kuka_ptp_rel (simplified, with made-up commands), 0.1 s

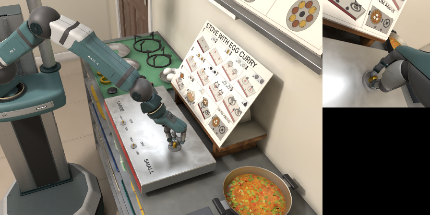R joints -48 43 83 17 0, 505 519 84, 0 0 -100, 67 75 0, 0, tips 8 37 124, 19 55 125, 7 45 70. Torso joints 611. Base. Camera 1223 179 887, -72 29 -63, 37 93 0

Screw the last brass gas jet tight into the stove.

SET_thumb({thumb_x -0.6, thumb_y 1.0, thumb_z -0.7})
